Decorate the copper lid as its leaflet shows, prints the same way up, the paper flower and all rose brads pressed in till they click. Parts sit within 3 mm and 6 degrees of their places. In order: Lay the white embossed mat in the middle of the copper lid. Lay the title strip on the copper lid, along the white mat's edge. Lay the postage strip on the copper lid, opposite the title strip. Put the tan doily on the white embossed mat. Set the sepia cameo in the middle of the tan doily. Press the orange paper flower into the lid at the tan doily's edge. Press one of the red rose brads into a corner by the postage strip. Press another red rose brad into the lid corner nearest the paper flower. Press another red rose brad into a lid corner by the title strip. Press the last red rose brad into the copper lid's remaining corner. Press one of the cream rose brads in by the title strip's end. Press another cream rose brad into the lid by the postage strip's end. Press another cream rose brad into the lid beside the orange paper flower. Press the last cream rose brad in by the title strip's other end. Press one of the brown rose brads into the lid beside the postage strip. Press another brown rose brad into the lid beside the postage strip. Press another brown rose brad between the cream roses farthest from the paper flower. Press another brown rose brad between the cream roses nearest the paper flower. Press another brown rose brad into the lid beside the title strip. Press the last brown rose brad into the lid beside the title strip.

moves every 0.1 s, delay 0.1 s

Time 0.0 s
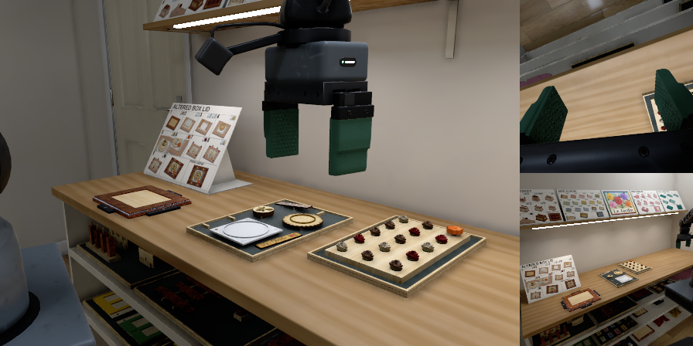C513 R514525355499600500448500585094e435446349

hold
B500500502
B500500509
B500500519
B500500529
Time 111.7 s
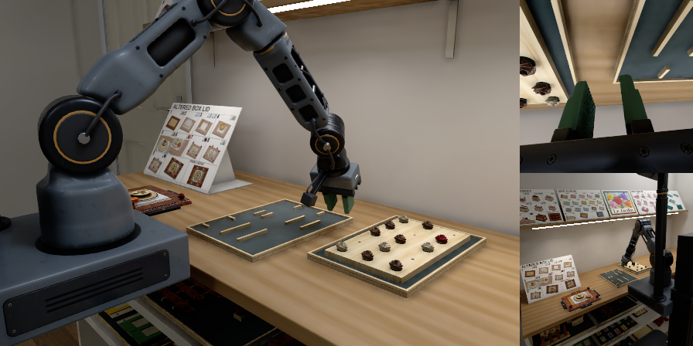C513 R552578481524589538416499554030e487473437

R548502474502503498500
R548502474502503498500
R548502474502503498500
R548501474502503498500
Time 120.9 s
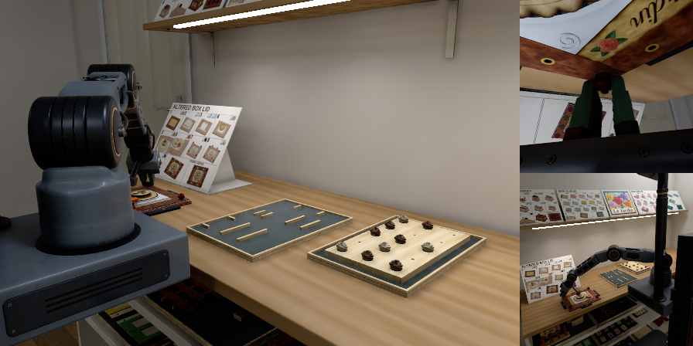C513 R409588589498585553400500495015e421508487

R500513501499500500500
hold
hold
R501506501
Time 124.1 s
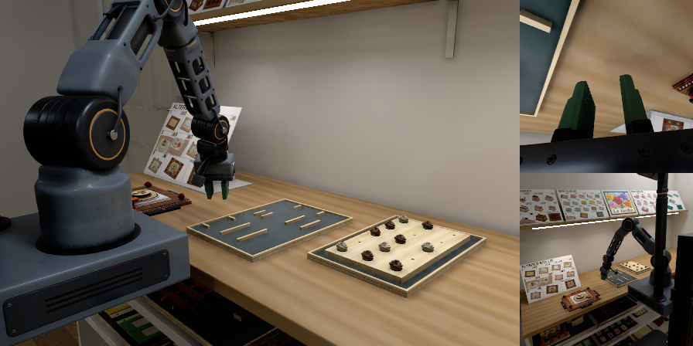C513 R479581515503597526401499514030e455464458

R538501460495503500500
R539501459495503500500
R539501459495503501500
R539501459495503501500
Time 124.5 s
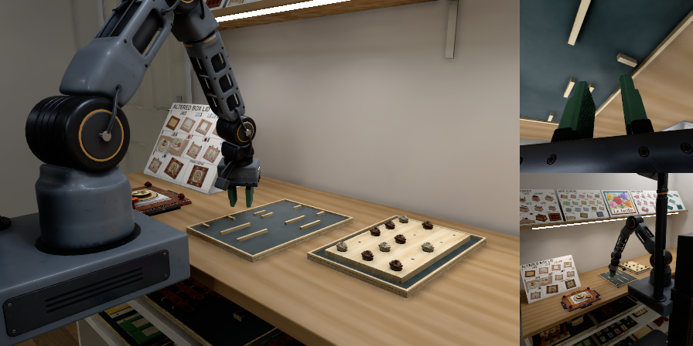C513 R493582500503598520402499518030e464463450

R539501459495503500500
R539501459495503500500
R538501459494503501500
R538501459494503501500
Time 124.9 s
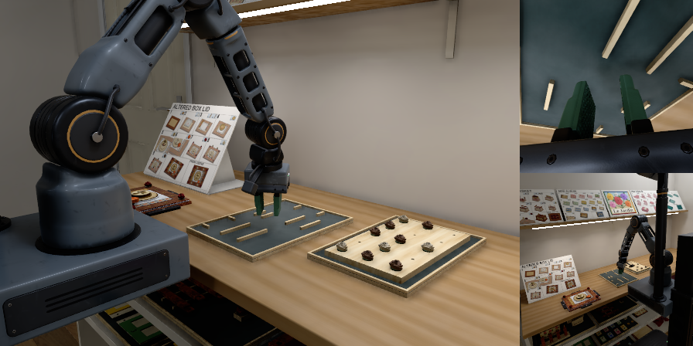C513 R509582483502599513402499522030e472463443

R539501459495503501500
R539501459495503501500
R539501459495503501500
R538501460495503501500
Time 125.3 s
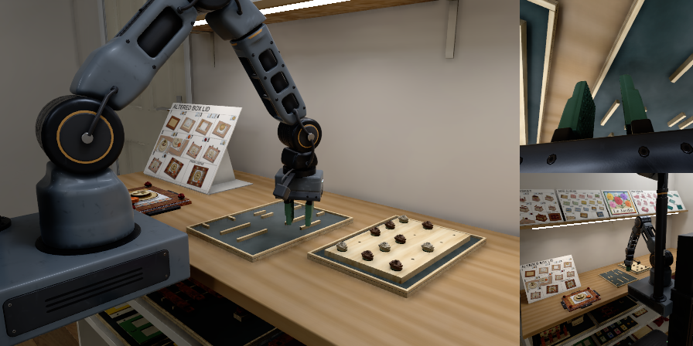C513 R528582463500600506404499527030e480466436

R535501463496502501500
R529500470496502500500
R522500477497502500500
R512500488498501500500
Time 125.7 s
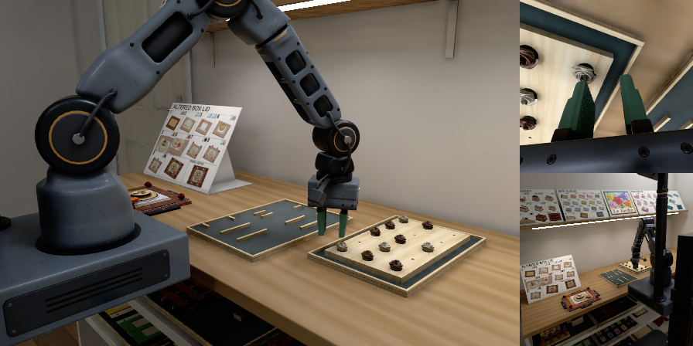C513 R539582451499600501404499530030e486470430

hold
R501500500
hold
R500502500
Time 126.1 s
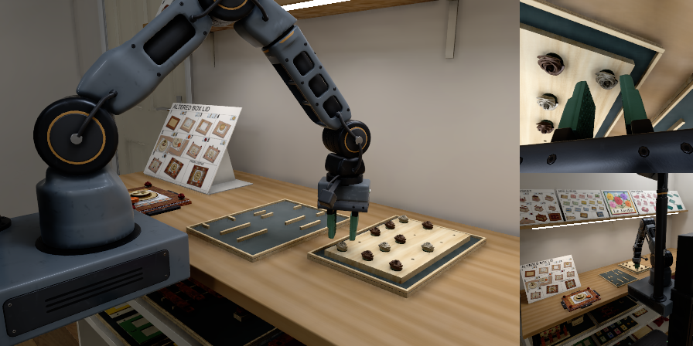C513 R541582449499600500405499530030e487470430

R500509501
R500516501
R501515500
R500511500
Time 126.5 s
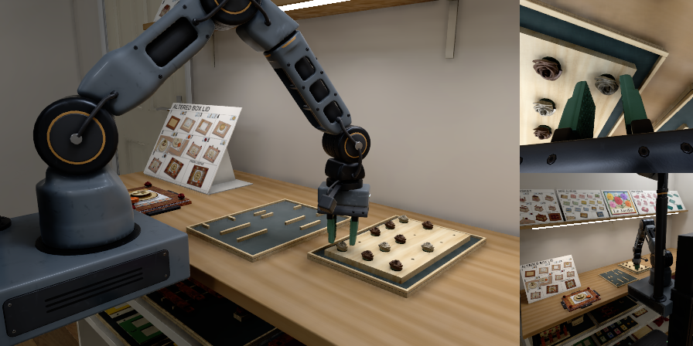C513 R541587449499600500405499530030e490473431

hold
R499502500
hold
R500500500500500500484
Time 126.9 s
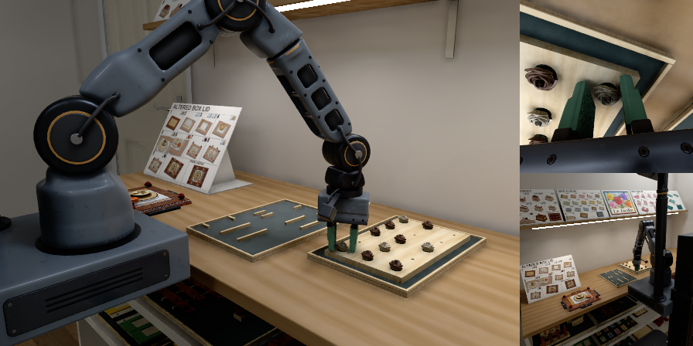C513 R541589449499600500405499530030e490474431

hold
hold
hold
hold
hold
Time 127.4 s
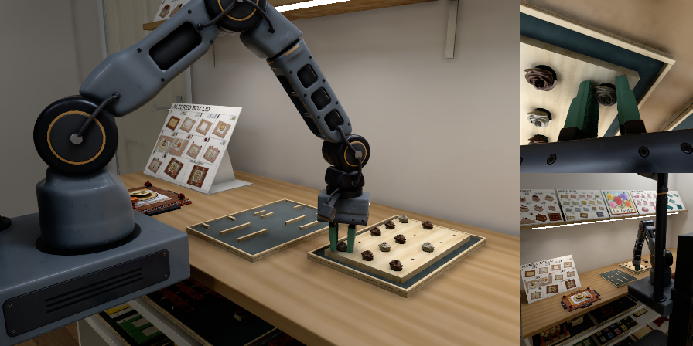C513 R541589449499600500405499530020e490474431

R500494500
R500483500
R493478504
R482482512500500500496
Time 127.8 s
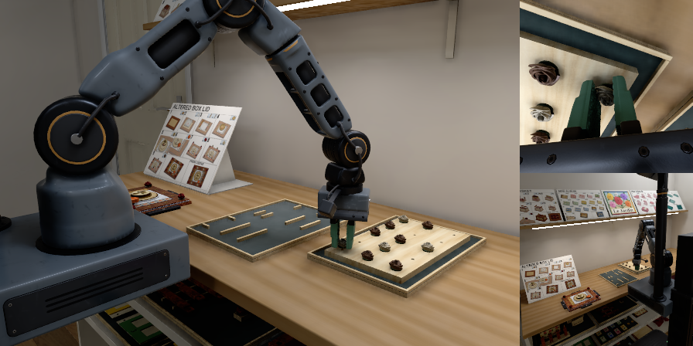C513 R540583450499600500405499530017e487470431

R471489520
R462495526
R456499530
R455500531
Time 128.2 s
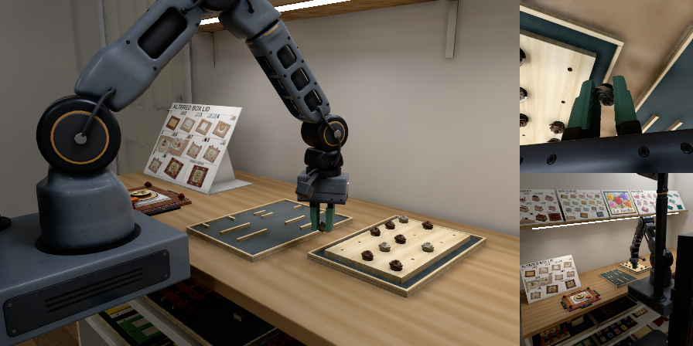C513 R527580459500600499405500530017e478464435

R455500531
R455500530
R455500531
R454500531
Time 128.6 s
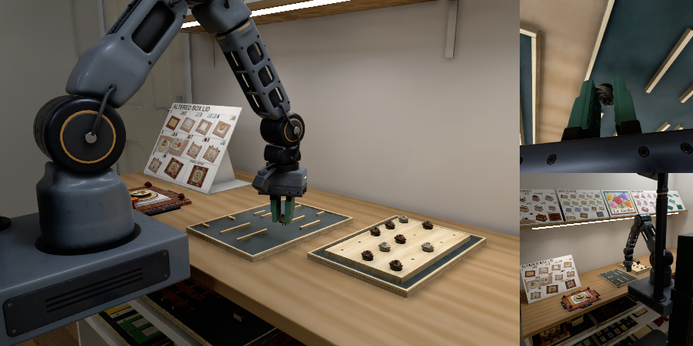C513 R507580471500600499405500530017e468460442

R455499531
R455500531
R455500531
R454500532
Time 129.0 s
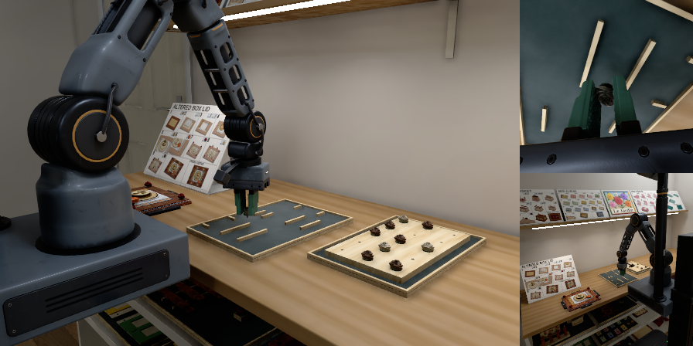C513 R488580484500600499405500530017e459459448

R455500532
R455500532
R455500532
R454500531
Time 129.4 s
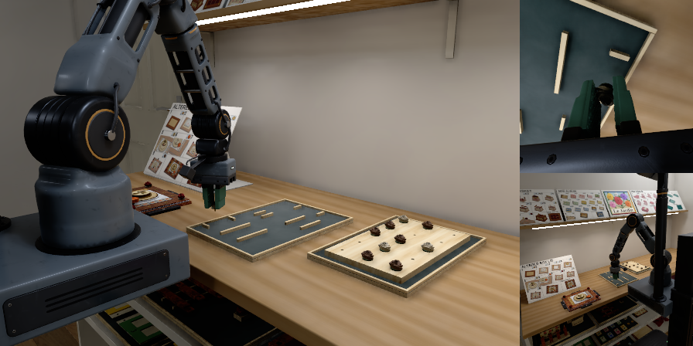C513 R468580497500600499405501530017e449460454

R455500531
R455500532
R455500532
R454500532
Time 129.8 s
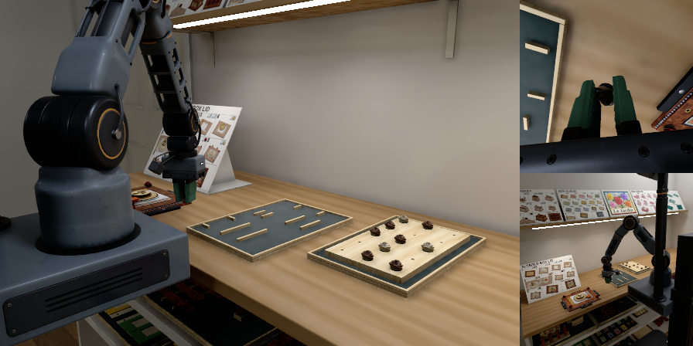C513 R446580512500600499405501530017e439463461

R454500532
R455500532
R455501531
R455501531
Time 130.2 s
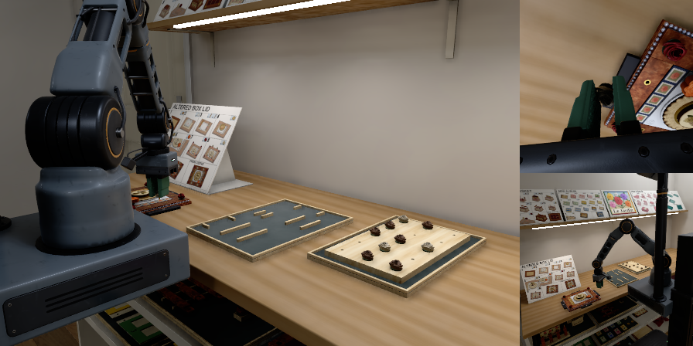C513 R429580523501600499405501530017e430468467

R455501532
R454501532
R455502531
R455502531
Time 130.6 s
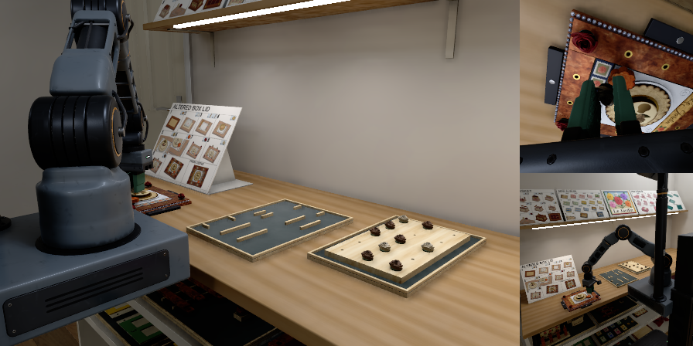C513 R409581537501600499405501530017e420478474

R459503529
R464505525
R473507518
R484510511
